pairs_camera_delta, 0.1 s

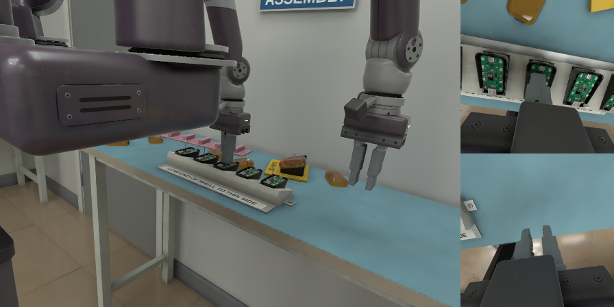R 239 47 539, -9 95 30, 79 25 -56, 18. L -8 10 785, -7 95 30, 79 24 -57, 0. Base. Camera 302, 8 -95 -30

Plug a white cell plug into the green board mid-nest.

R: position x=+1 y=+0 z=+1 rotation rx=+0.0 ry=+0.0 rz=+0.1 | L: position x=-2 y=+9 z=+2 | base forward=+0 left=+0 turn_left=+0.0
